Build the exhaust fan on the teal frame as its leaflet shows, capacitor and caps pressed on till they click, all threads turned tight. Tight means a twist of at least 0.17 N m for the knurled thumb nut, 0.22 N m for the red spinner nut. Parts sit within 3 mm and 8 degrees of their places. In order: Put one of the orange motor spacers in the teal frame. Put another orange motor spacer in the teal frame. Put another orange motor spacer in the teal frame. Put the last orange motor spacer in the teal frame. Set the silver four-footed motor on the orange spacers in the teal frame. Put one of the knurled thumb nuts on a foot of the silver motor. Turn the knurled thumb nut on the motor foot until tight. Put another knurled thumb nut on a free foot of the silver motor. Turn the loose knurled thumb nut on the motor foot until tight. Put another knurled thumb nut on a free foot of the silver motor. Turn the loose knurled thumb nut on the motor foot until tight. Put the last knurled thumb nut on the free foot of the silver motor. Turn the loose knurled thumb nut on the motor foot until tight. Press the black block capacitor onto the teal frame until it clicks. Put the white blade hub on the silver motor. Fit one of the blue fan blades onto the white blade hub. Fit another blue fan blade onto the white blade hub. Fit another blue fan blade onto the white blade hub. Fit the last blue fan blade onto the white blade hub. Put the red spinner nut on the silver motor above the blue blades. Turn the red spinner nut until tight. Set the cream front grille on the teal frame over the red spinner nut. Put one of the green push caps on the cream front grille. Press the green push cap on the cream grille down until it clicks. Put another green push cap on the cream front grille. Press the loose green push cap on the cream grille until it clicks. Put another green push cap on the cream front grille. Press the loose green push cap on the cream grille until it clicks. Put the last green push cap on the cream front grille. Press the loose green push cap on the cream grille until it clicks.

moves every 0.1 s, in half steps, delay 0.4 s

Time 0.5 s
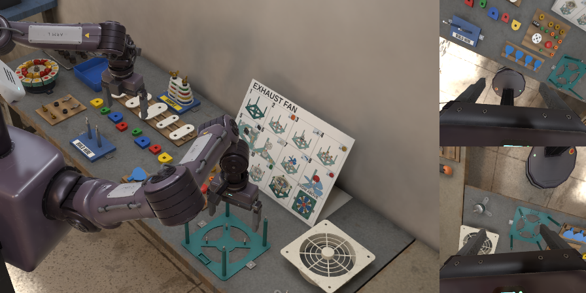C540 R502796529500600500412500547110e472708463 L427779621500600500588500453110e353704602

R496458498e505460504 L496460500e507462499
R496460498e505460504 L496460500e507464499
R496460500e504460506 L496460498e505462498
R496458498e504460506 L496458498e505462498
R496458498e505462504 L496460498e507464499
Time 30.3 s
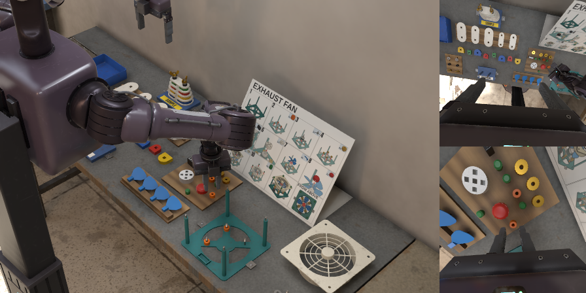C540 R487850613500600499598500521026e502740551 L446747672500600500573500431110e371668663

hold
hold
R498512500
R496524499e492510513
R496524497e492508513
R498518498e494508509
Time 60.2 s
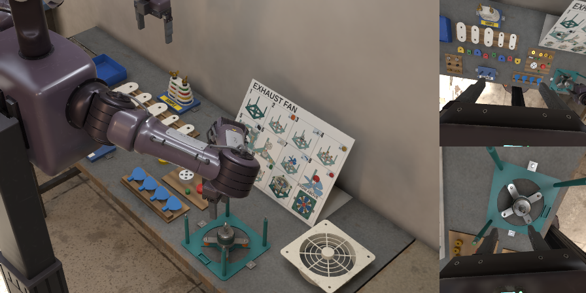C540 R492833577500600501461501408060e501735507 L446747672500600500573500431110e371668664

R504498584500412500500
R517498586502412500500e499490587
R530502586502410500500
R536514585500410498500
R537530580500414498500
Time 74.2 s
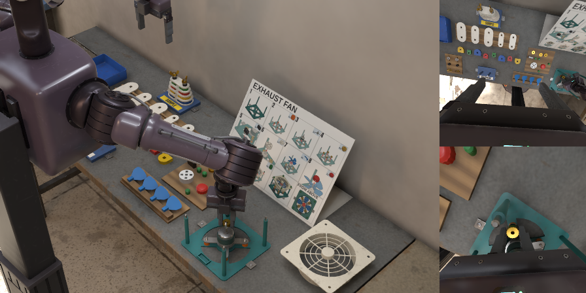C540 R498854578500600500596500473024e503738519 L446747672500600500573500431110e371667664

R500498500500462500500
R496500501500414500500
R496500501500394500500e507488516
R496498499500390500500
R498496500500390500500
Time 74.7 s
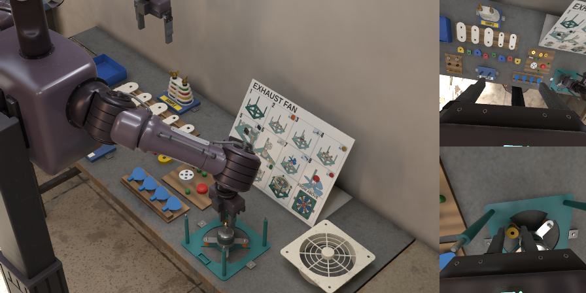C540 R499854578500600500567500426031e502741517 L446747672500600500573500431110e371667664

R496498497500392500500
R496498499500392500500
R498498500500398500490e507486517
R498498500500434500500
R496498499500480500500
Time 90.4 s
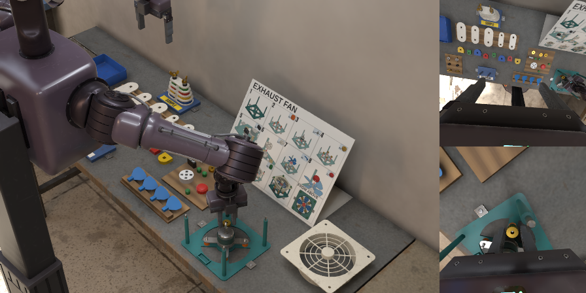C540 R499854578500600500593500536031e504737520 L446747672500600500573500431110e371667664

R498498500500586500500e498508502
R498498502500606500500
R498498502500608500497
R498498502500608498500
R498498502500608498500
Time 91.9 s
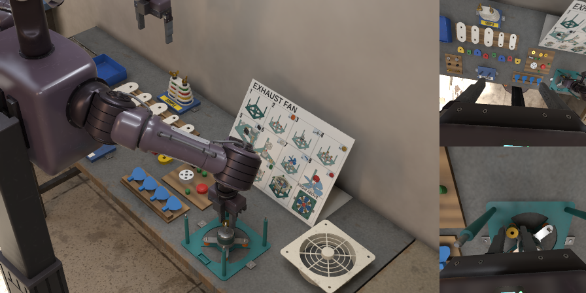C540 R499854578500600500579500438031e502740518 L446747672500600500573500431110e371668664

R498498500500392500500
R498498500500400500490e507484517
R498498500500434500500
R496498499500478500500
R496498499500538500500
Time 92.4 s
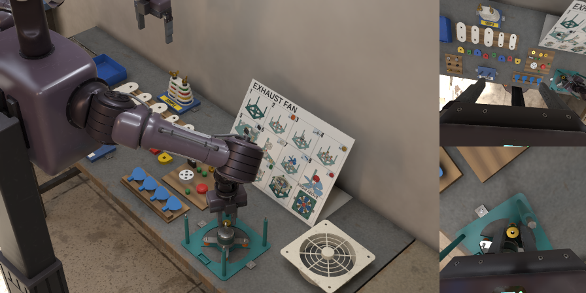C540 R498854579500600500593500536031e504737520 L446747672500600500573500431110e371668664

R498498500500586500500
R498498500500606500497
R498498500500608498500
R498498500500608498500
R498498500500608500500
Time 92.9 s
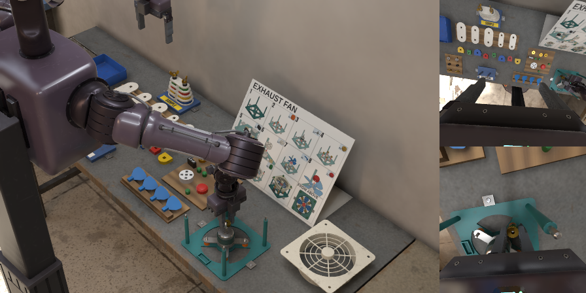C540 R498854578500600500585500552023e504736521 L446747672500600500573500431110e371667664

R498498500500610500500e496510499
R498498500500604500508
R498498500500566500500
R498498500500528500500
R498498500500508498500
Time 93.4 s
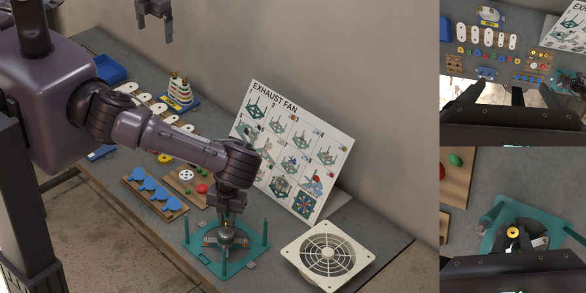C540 R498854578500600500589500454023e503740518 L446747672500600500573500431110e371667664

hold
R496498499500500500500
hold
hold
hold
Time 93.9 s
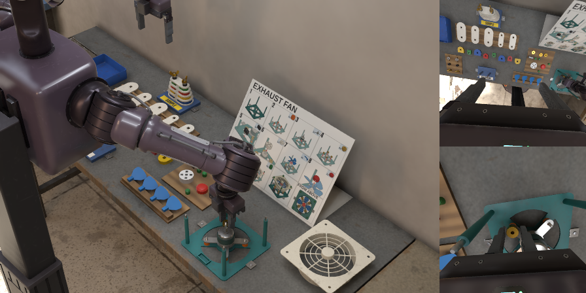C540 R499854579500600500562500421031e502741517 L446747672500600500573500431110e371667664

R498498502500454500500
R498498502500408500500
R498498500500392500500
R496498499500390500500
R496498499500392500500e509484518
R498498500500392500500
R498498500500392500500
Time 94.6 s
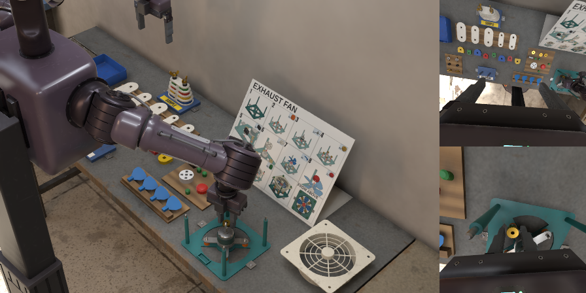C540 R499854579500600500590500455031e502740518 L446747672500600500573500431110e371667664

R496498499500398500490
R498498500500432500500
R498498500500480500500
R496498499500538500500
R496498499500586500500
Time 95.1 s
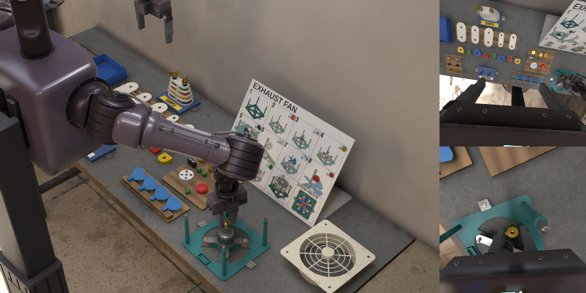C540 R499854579500600500584500554031e504736521 L446747672500600500573500431110e371667664

R498498502500606498497
R498498500500608498500
R498498500500608500500
R498498500500610500500e496510497
R498498500500610500500
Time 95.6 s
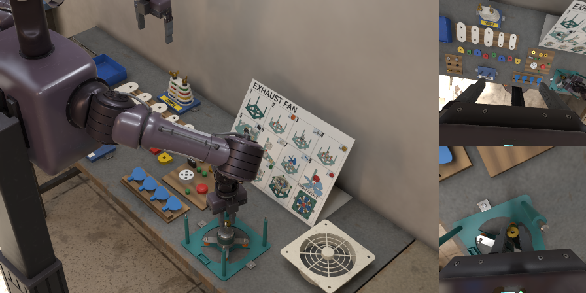C540 R498854578500600500594500533023e504737521 L446747672500600500573500431110e371667664

R498498500500602498508
R498498500500566498500
R498498500500520500500
R498498502500462500500
R498498502500414500500
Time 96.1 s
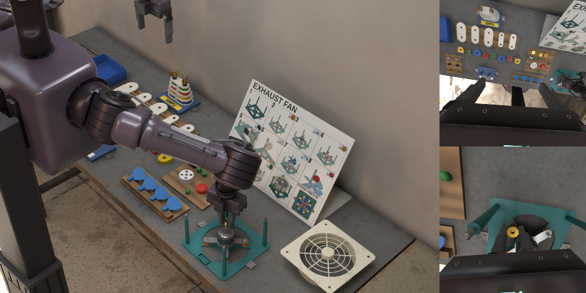C540 R498854578500600500577500436023e502740518 L446747672500600500573500431110e371667664

R496498499500394500500
R496498499500392500500e509482516
R498498500500392500500
R498498500500390500500
R496500499500392500500
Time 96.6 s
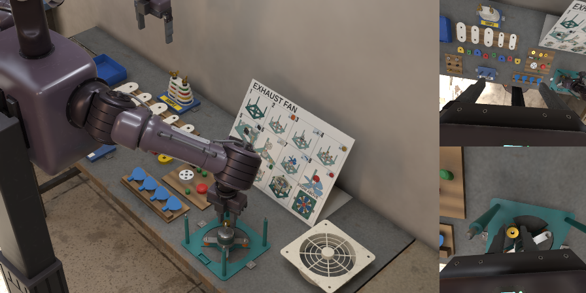C540 R499854579500600500590500456031e502740518 L446747672500600500573500431110e371667664

R498498500500398500490
R498498500500432500500
R496498499500480500500
R496498499500538500500
R496498499500586500500
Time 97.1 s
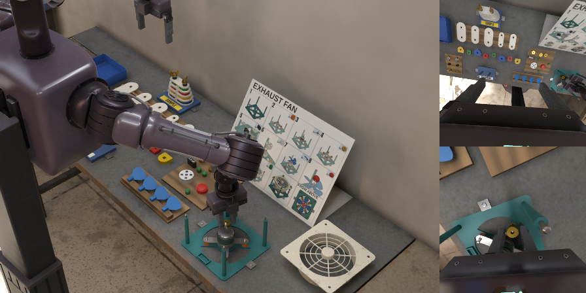C540 R499854579500600500584500554031e504736521 L446747672500600500573500431110e371667664

R498498502500606500497
R498498502500608498500
R498498502500608498500e496510497
R498498500500610500500
R498498500500610500500
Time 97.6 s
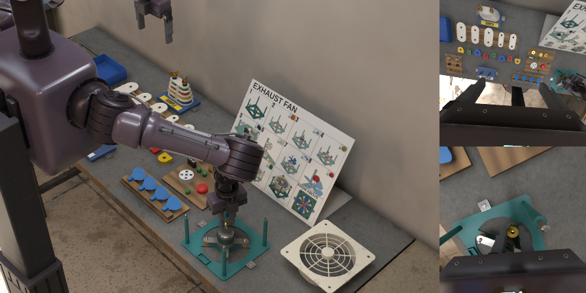C540 R498854578500600500594500533023e504737521 L446747672500600500573500431110e371667664

R498498500500602500508
R498498500500566498500
R498498500500520498500
R498498500500462500500
R498498500500416500500
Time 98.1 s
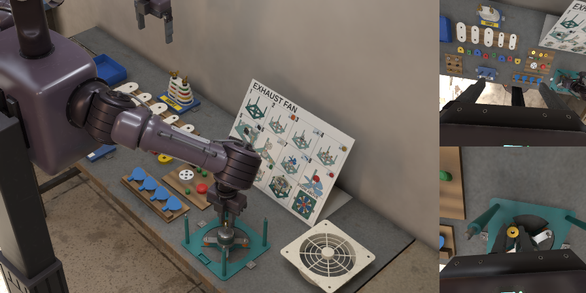C540 R498854578500600500577500437023e502740518 L446747672500600500573500431110e371667664

R498498502500394500500e507488516
R496498499500390500500
R498498500500392500500
R498498500500392500500
R498498500500390500500e507486517
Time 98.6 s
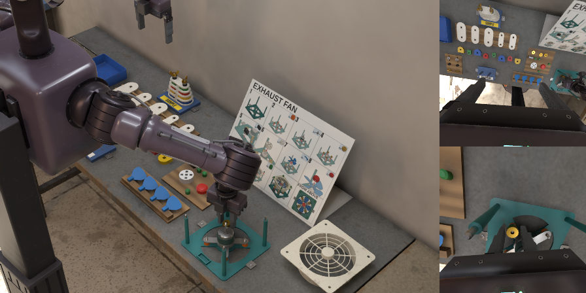C540 R498854578500600500589500455031e502740518 L446747672500600500573500431110e371667664

R496498499500398500490
R496498499500434500500
R496498499500480500500
R498498500500538500500
R498498500500584500500
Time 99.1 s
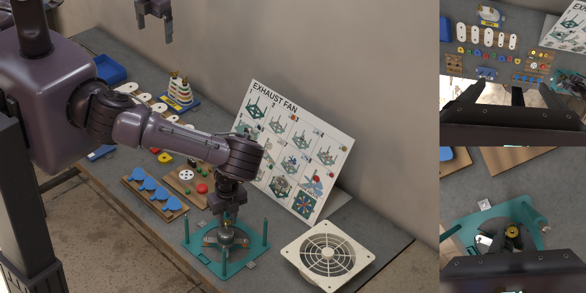C540 R499854578500600500584500554031e504737521 L446747672500600500573500431110e371667664

R498498500500606500497
R498498500500610500500e496510497
R498498500500608498500
R498498500500608498500
R498498500500610500500
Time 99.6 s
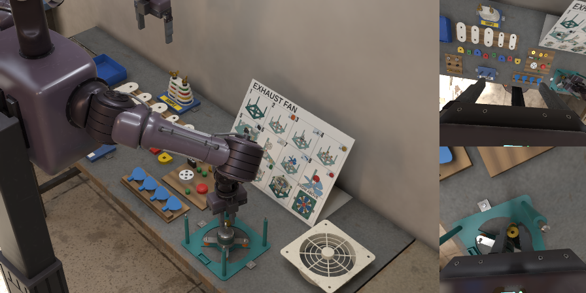C540 R498854578500600500594500534023e504737521 L446747672500600500573500431110e371667664

R498498500500602500508
R498498500500566500500
R498498500500520500500
R498498500500462500500
R498498500500414500500
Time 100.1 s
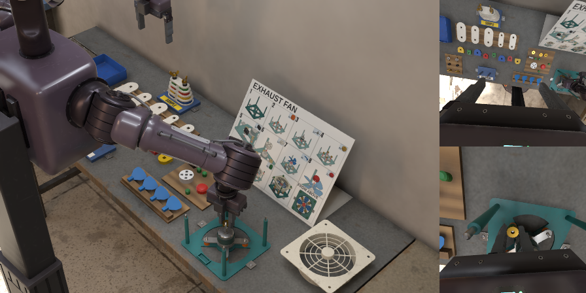C540 R498854578500600500577500436023e502740518 L446747672500600500573500431110e371667664

R498498502500394500500e509486516
R496498501500398500490
R498498500500434498500
R496498499500480500500
R496498497500538500500
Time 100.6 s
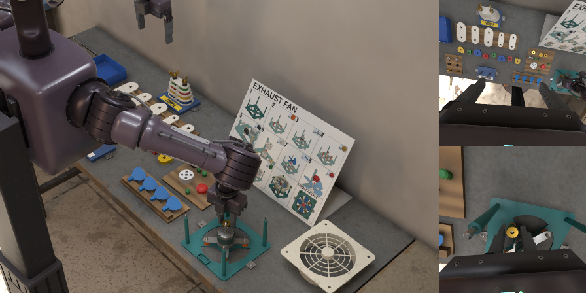C540 R499854578500600500590500456031e502740518 L446747672500600500573500431110e371667664

R498498500500586500500
R498498500500606500497
R498498500500602500508
R498498500500566500500
R498498500500528500500
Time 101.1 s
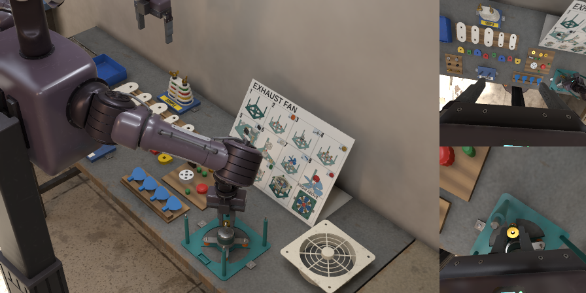C540 R498854579500600500596500472023e503739519 L446747672500600500573500431110e371668663

hold
R496498499
R496498499500500498500
hold
R496498499500500500500
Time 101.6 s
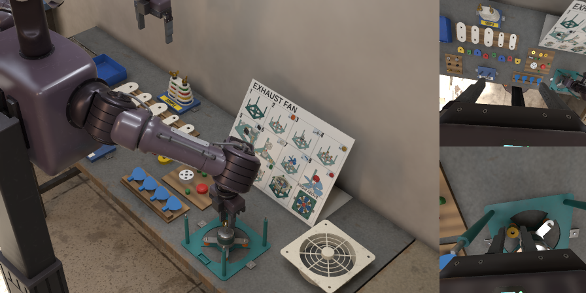C540 R499854579500600500562500421031e502742517 L446747672500600500573500431110e371668663

hold
R498498500
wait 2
R498498500500454500500e506490513
R498498500500408500500
R498498502500392500500
R496498499500392500500
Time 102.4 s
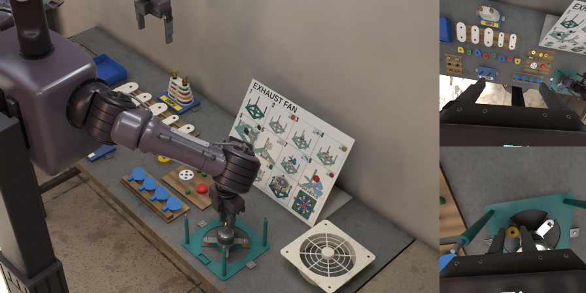C540 R498854578500600500562500421031e502742517 L446747672500600500573500431110e371668663

R498498500500392498500
R496498499500392500500
R496498499500392500500
R498498500500398500469e507486517
R498498500500432500500
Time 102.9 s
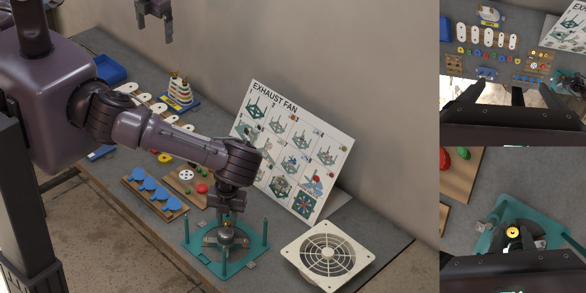C540 R499854579500600500599500485031e503739519 L446747672500600500573500431110e371667664

R498498500500472500500
R496498499500492500500
hold
hold
hold
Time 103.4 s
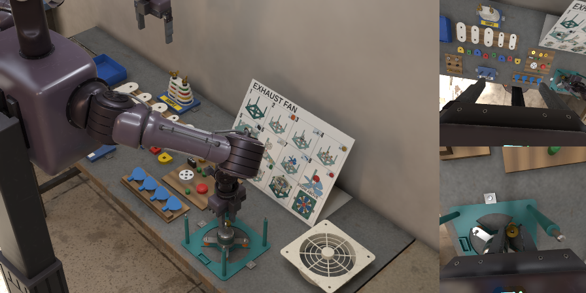C540 R499854579500600500573500568031e505735522 L446747672500600500573500431110e371668664

R498498502500520500500
R498498502500538500500
R498498502500544500500
R498498502500544498500
R498498500500534498500
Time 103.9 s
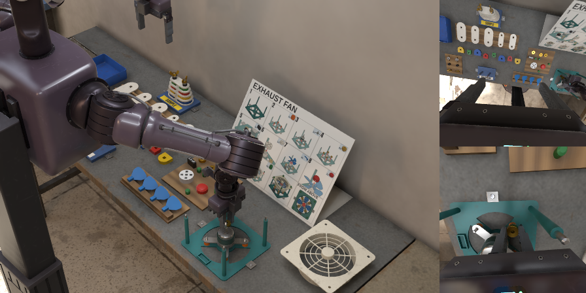C540 R498854578500600500572500570022e505735522 L446747672500600500573500431110e371668663

R498498500502522500500
R498498500500498500500
hold
hold
hold
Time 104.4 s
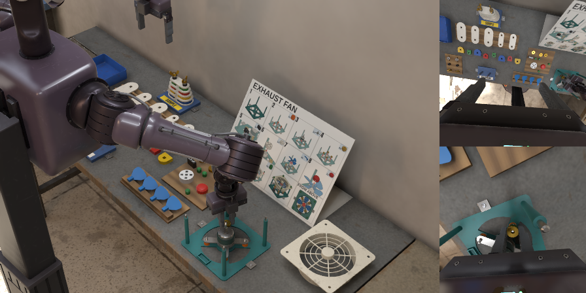C540 R498854578500600500591500541022e504737521 L446747672500600500573500431110e371668664

hold
R498498500500516500500
R498498500500534498500
R498498500500544498500
R498498502500544500500
R498498502500540500500
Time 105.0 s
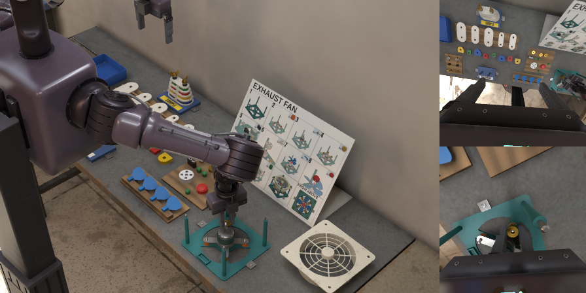C540 R498854578500600500591500542022e504737521 L446747672500600500573500431110e371668664

R498498500500536500500
R498498500500528500500
R498498500500518498500
hold
hold
